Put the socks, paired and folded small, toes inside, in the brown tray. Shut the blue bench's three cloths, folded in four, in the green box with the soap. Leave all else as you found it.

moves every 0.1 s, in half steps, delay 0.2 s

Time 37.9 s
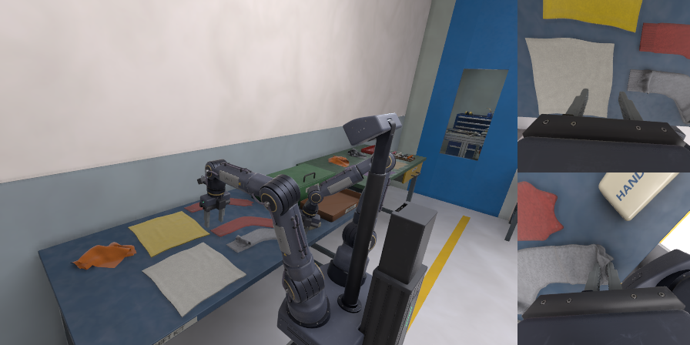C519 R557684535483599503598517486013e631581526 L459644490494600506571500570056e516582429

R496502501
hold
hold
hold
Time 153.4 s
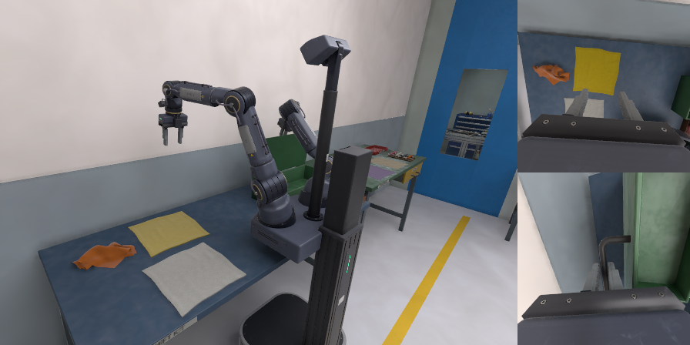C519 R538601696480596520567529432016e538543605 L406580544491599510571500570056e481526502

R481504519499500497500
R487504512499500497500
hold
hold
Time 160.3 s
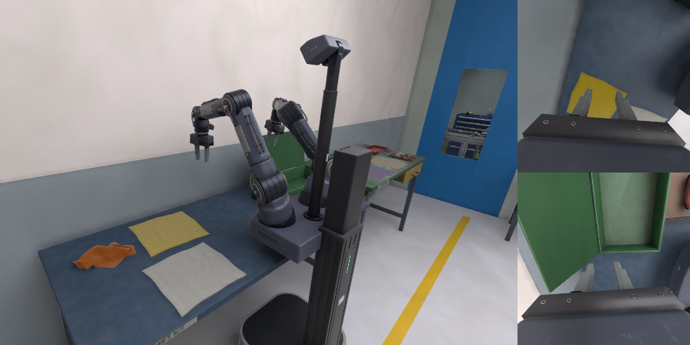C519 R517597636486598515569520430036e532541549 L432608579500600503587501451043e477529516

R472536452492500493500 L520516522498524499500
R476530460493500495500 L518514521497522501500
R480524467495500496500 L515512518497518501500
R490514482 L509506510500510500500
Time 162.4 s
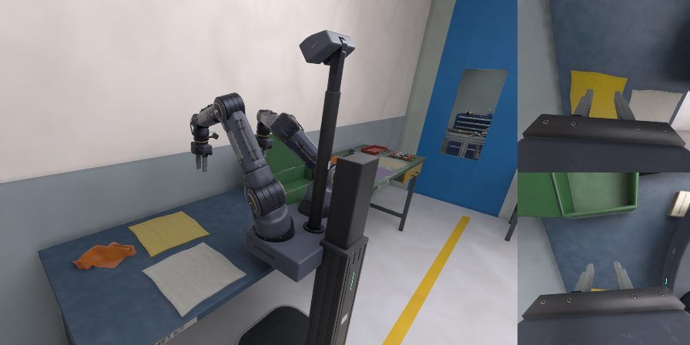C519 R503609595494600506570509429036e523549511 L434615562500600500571500429039e471532494

R501498496 B458557500
B456561500
B457560500
B456561500
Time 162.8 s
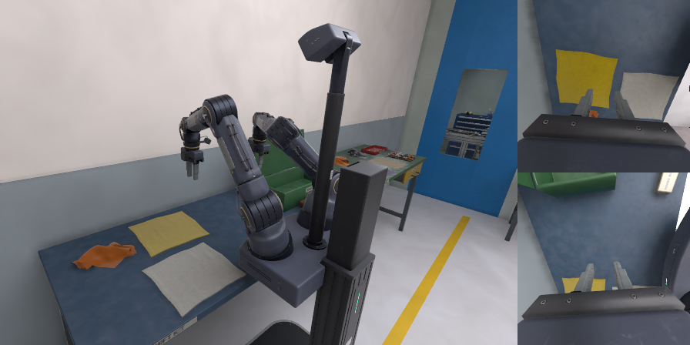C519 R498610564494600506570509429036e519549484 L428615531500600500570500429039e467532466

B456561500
B457560500
B457560500
B459557500
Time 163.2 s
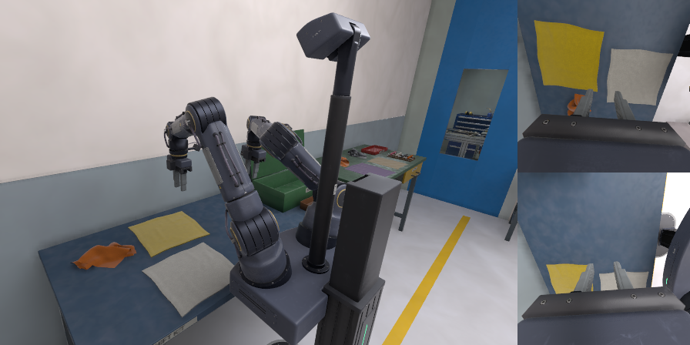C519 R492609533494600506570509429036e514550453 L423615500500600500571500429039e462532436

B461554500
B462552499
B466547500
B469544500
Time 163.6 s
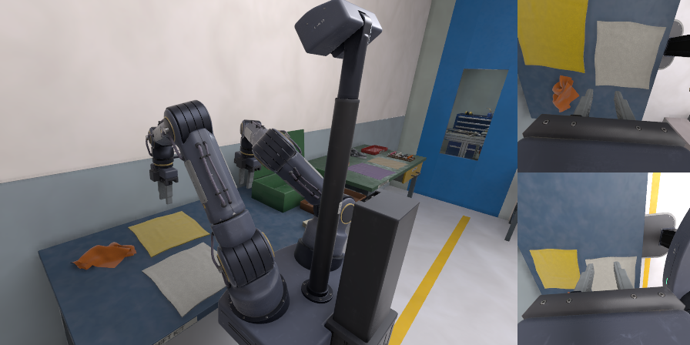C519 R488610505494600506570509429036e509550424 L418615471500600500570500429039e457532407

B473538500
B476533500
B481527500
B484522500
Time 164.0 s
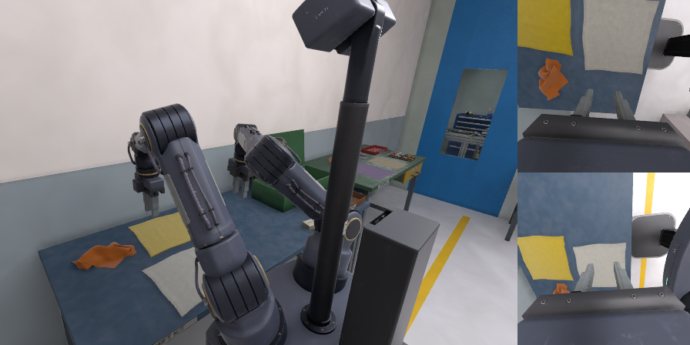C519 R484609482494600506570509429036e505550402 L414615449500600500570500429039e453532385

B489516500
B493510500
hold
hold
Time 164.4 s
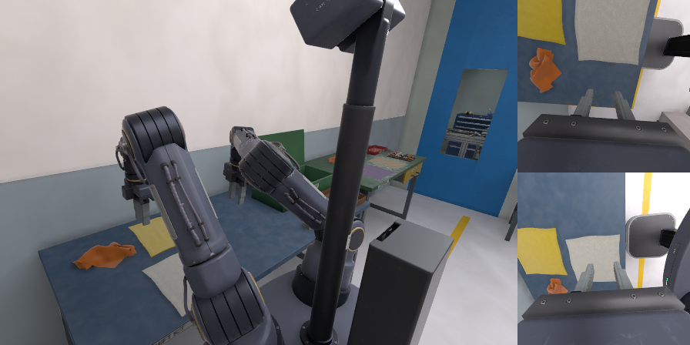C519 R482609470494600506570509429036e503550391 L413615437500600500570500429039e451532373

hold
hold
hold
hold
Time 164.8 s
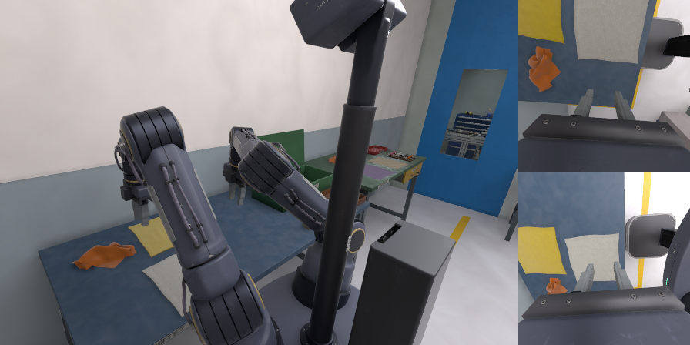C519 R482610470494600506570509429036e503549390 L412615437500600500570500429039e451532372

hold
R487516514 L499512510
R471532528 L494526523
R458544540 L489538532
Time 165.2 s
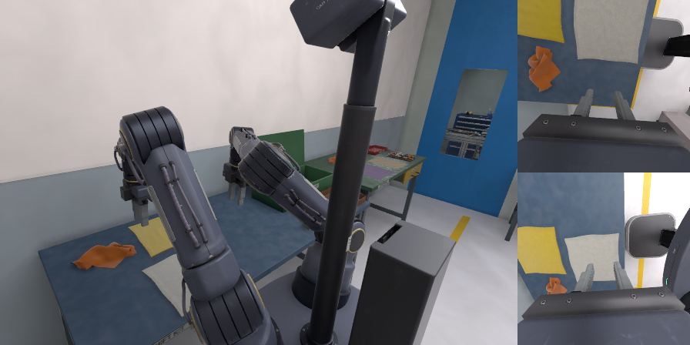C519 R482609469494600506570509429036e503550389 L412615436500600500570500429039e451532372

R455548544 L488542534
R453554545e455534550 L489546537
R452558547e455540550 L489548537
R449562548e457542555 L487554538
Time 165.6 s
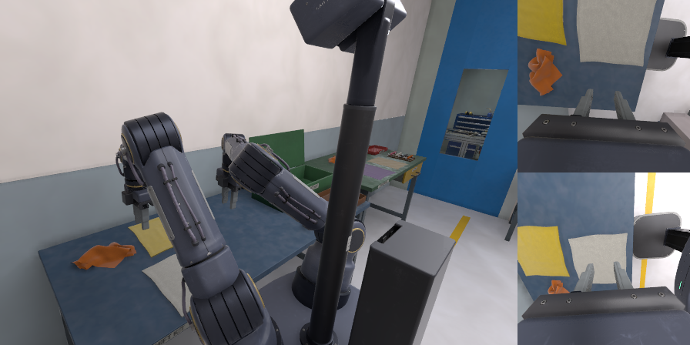C519 R474618477494600506570508429036e496553398 L410622442500600500570500429039e448536379

R449564550e462544559 L486556540
R449564548e465546558 L489556538
R452566547e468548556 L489558537
R455566544e472548556 L488558534
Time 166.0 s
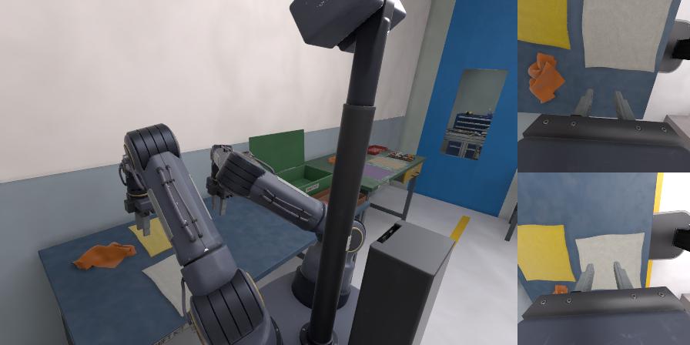C519 R463631487494600506570508429036e488561408 L407633450500600500570500429039e444543388

R459562539e476548551 L489554530
R465560534e480548546 L493554525
R471556528 L495552521
R477556524500500500500 L496552518500500500500
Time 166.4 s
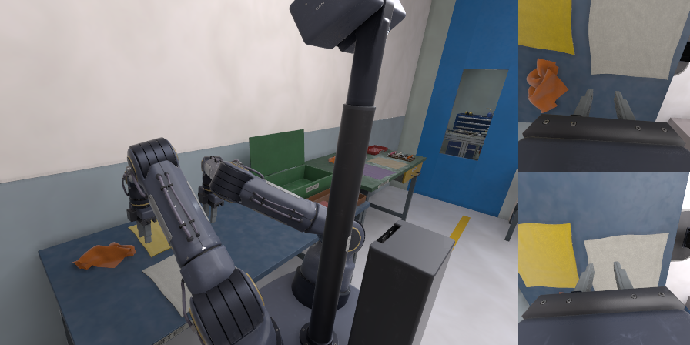C519 R453645496494600506570508429036e482572420 L404645457500600500570500429039e441553396

R480556521498500499500 L497552516500500500497
R483556519495500496500 L497556514499502497500
R483556517494502494500 L498558512497502497500
R486558516492502493500e495556551 L498558512495502496500
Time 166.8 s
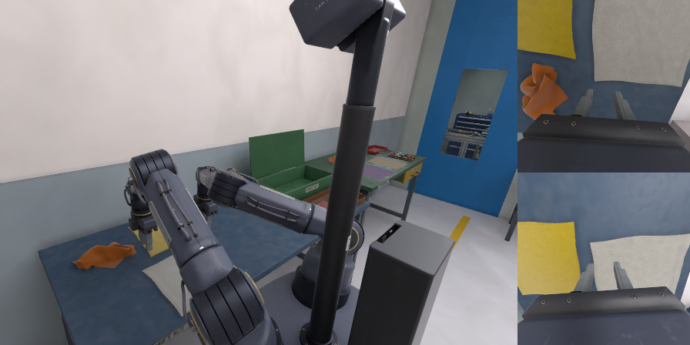C519 R448657502495600505570507429036e479580428 L403656462501600500570499429039e439561402

R487556514492502493500e497560552 L499556510495502496500
R489550513492502493500 L497550508497502497500
R490544509492502493500 L498544506497502497500
R495534507492500493500 L501536504497502497500
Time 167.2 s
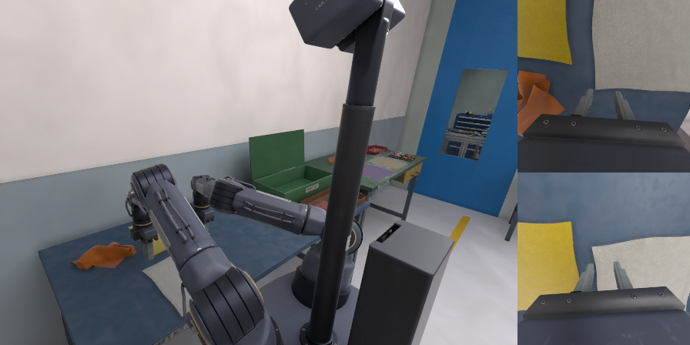C519 R444669506500600500569500428036e478590437 L402669464504600496569495428036e436572407

R499526504494500494500 L501528503
R500514500 L502514501498500499500
hold
hold
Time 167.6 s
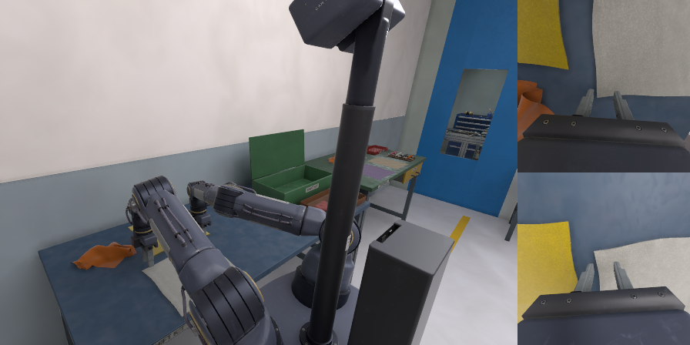C519 R442677507506600494568492428036e480598446 L402677466506600494568492427036e435580410

hold
R500508500 L500508500
R499518502 L499518502
R499524502 L501524503
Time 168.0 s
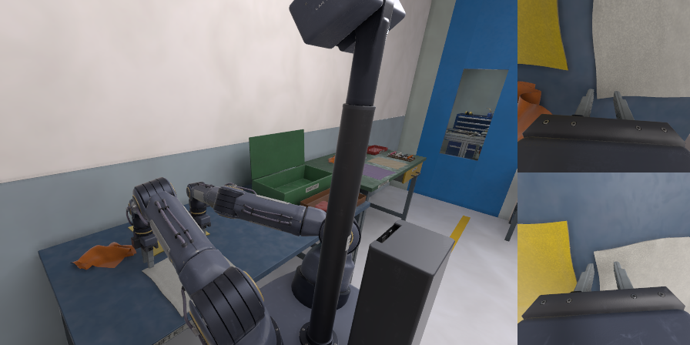C519 R442678507506600494568491427036e480598447 L402677466506600494568491427036e435581410

R501522503 L502522501
R500516500 L503516499
R501510498 L501510498
R503508499 L500508500
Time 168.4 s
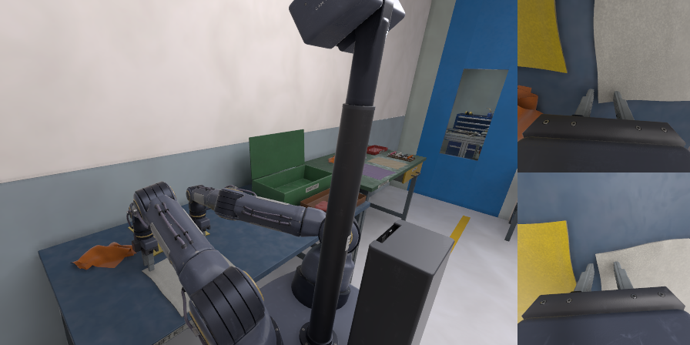C519 R442682508506600494568491427036e480601448 L402682466506600493568491427036e435585411

R504508499500500500495 L503508499500500500495
R505504498498500499500 L505504498
R506502496498500499490 L506502496499500497490
R506502494497500497500 L508502494
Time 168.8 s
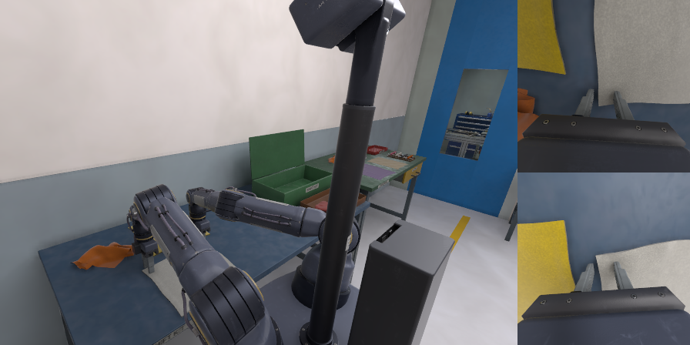C519 R442684508506600494568491427036e480603449 L402684466506600494568491427036e434587412

R509502493497500497485 L509502493497500497487
R509502493497500497500 L510502491495500496500
R509502493495500496494 L507502492495500496494
R507502492495500496500 L507502492495500496500
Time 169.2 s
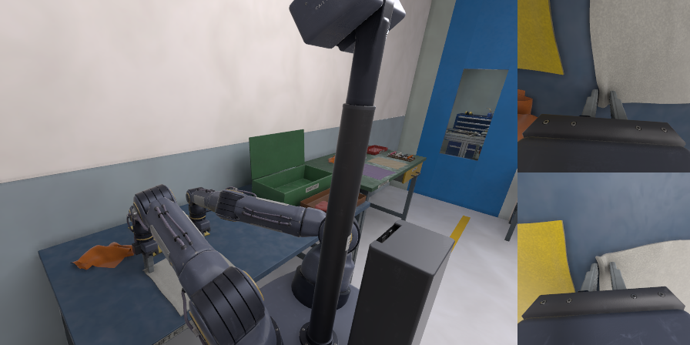C519 R442684507507599492568490428021e481603449 L402684466507600493568490428021e434587412

R506502494495500496495 L507502492495500496495
R509502493494500494500 L507502492494500494500
R508502494492500493497 L507502492494500494497
R508502494494500494500 L507502492494500494500
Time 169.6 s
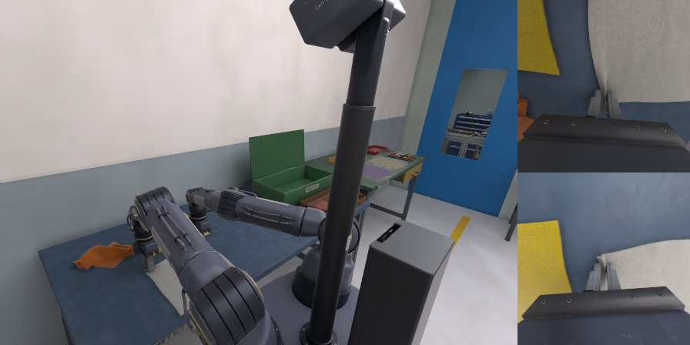C519 R443684506510599489568486428010e481603451 L403684465510599489568486428010e434589412

R508502494496500494500 L507502492
L506502494497500497500
hold
hold
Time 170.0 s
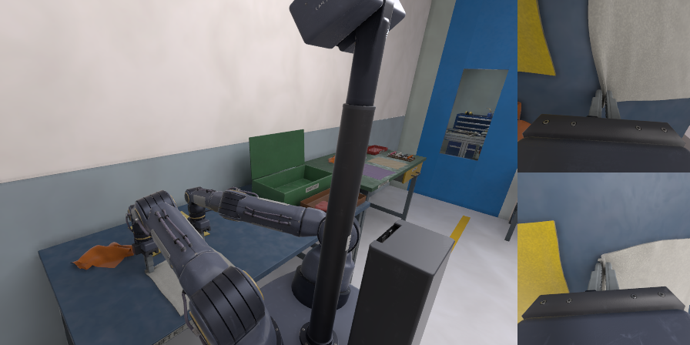C519 R444684506514598485567480429006e482605454 L404684464513598486567481428006e434591413

hold
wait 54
Le486514491
Le478518484
Le473522480
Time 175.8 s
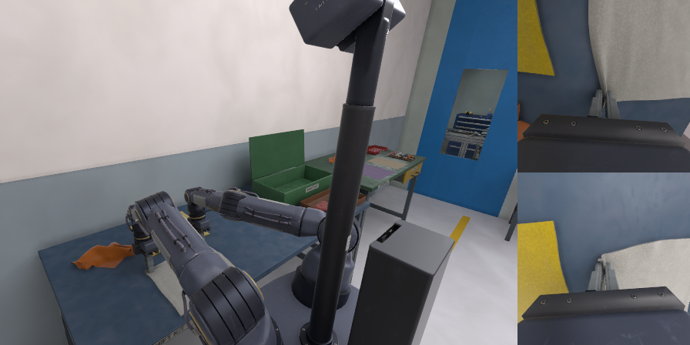C519 R444684506514598485567480429006e483605454 L404684464514598485567480429006e434592413

Le475524481
Le477526481
Le479528482
Le479530480
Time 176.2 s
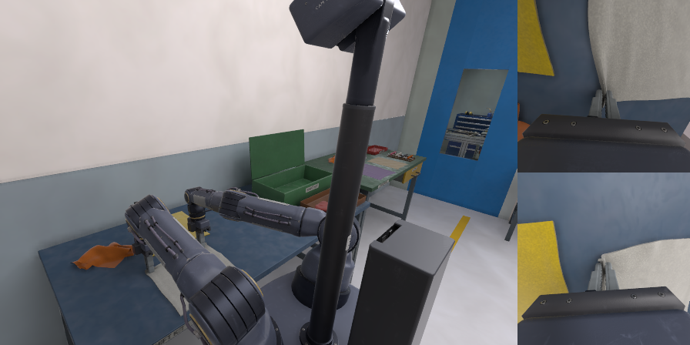C519 R444684506514598485567480429006e483605454 L404684464514598485567479428006e429594409

Le481532481
Le485534488
Le489532490
Le487534489
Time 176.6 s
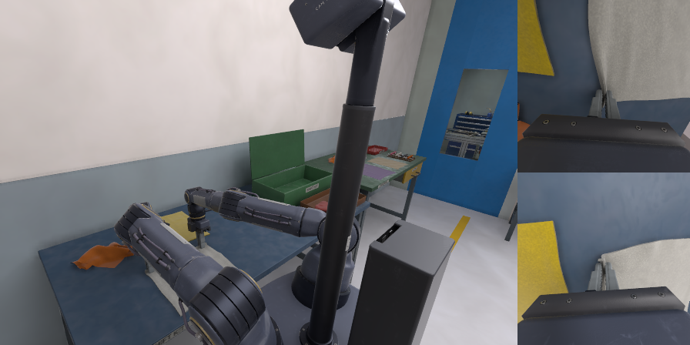C519 R444684506514598485567480429006e483605454 L404684464514598485567480429006e425599405

hold
Re504506506 Le494534492
Re504496512
Re505488515
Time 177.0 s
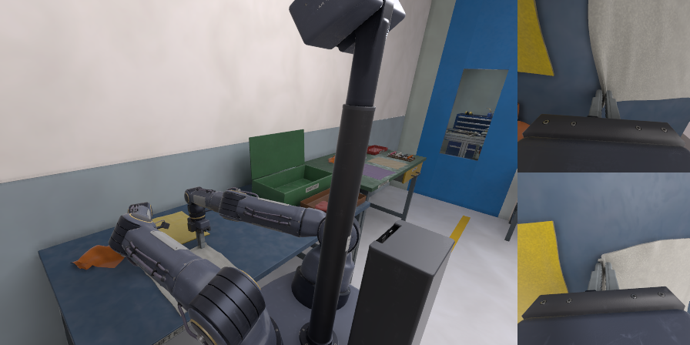C519 R444684506514598485567479429006e483605454 L404684464514598485567479429006e422603402

Re509484518 Le502506505
Re512484521
Re511488523
Re512488519
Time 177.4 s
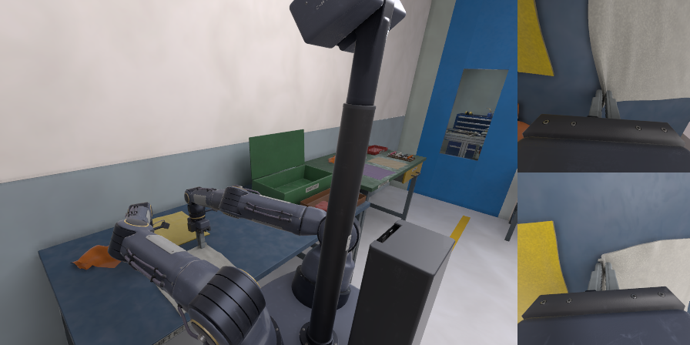C519 R444684506514598485567480429006e483602456 L404684464514598485567479429006e421607401

Re514488522
R506494496501500503500 L504494495502500501500
R510484491502500507500e501454492 L509484493505500504500
R513472488505500510500e500434477 L513472488511500506500
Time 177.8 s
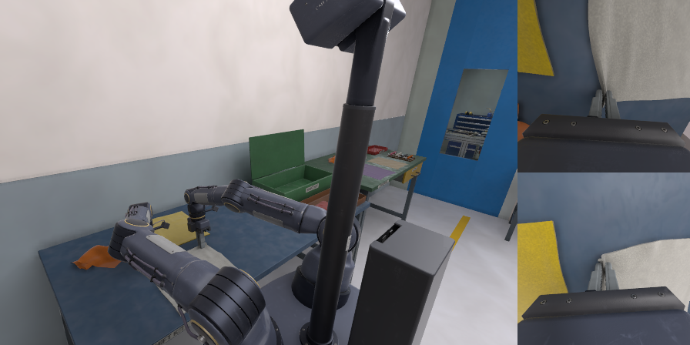C519 R444684505514598485567480429006e485598460 L404684464514598485567479429006e421607401

R516464484509500512500e500426470 L516464484513500507500
R519460481511500512500e502424463 L519460481514500509500
R522456480510500514500 L522458480513500511500
R527454478512502515500 L526454475515498512500
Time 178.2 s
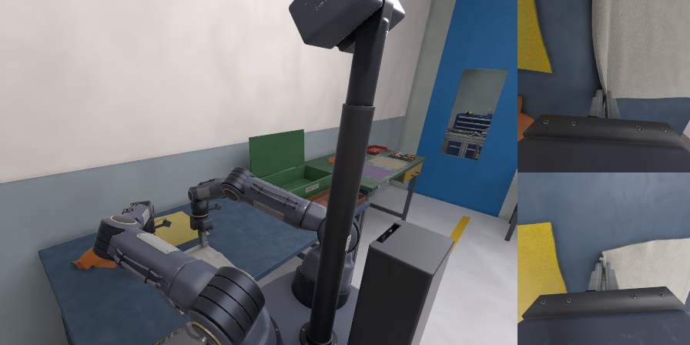C519 R446680503508599489568486428006e485585455 L406679462511599491567486427006e416600393

R529452472514502515500 L529452472517498512500
R532454469516500516500 L532454469519500513500
R534458470516500516500 L534460470519500513500
R537466468515502518500 L534464470516498514500e497452448
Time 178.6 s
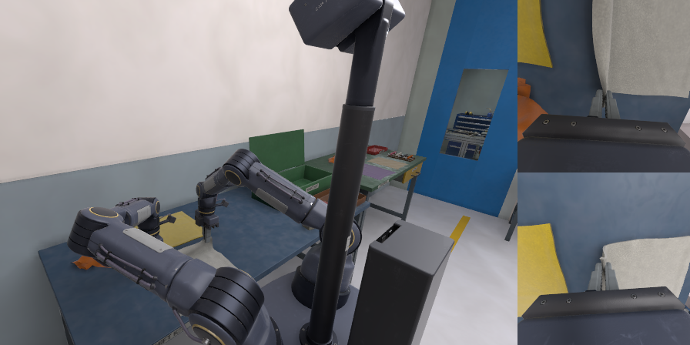C519 R451671499498600497568499427006e488567446 L411671457502600502569500427005e412588381

R535472468513502517500 L535470468517498512500e499460453
R535476468514500515500 L537476468517500512500e501462454
R535478466514500515500 L537478466517500512500
R538482465512502515500 L538482465515498512500
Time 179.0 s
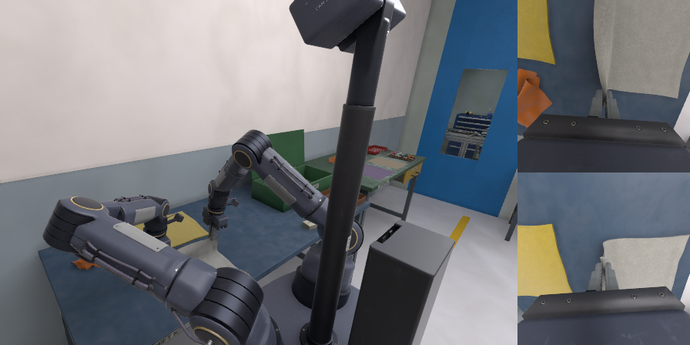C519 R458663492485599508567516427005e496552438 L418663451493599515568516429005e411577369

R540488465512502515500 L540488463515498512500
R540500463514502515500 L540500463516498514500
R542512464516502516500 L540512463516500514500
R542526464514502513500 L540524463514500513500e498504495
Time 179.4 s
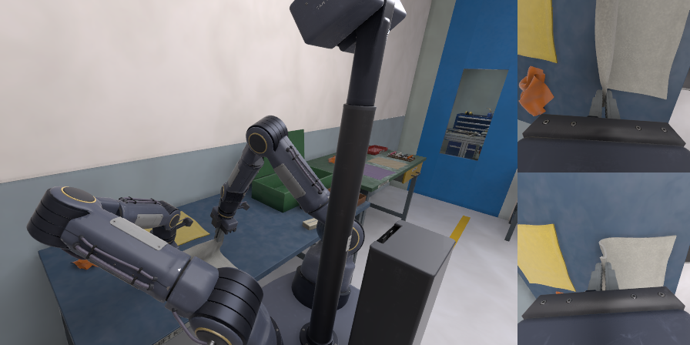C519 R465660485475595517564530429005e506541436 L425660443484595526567530432005e413568362

R545534463514502513500 L541534461514498513500e487526502
R540536465514502513500 L540538463514498513500e482542509
R532532469514500513500 L537536468512498513500e480550514
R528534469513500511500 L531534471511498512500
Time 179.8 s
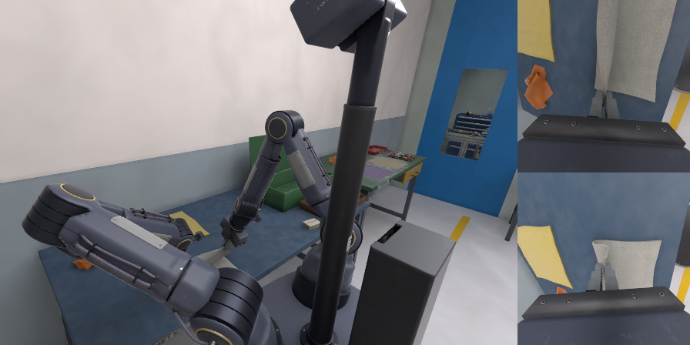C519 R474665477466590527559543432005e519538454 L433664435474590536564544437005e413568360

R524530473509500510500 L526532473509500510500
R523532476508500507500 L525532477507500509500
R524532479511502506500 L524532479505500510500
R522530480511502506500 L521528482505500510500
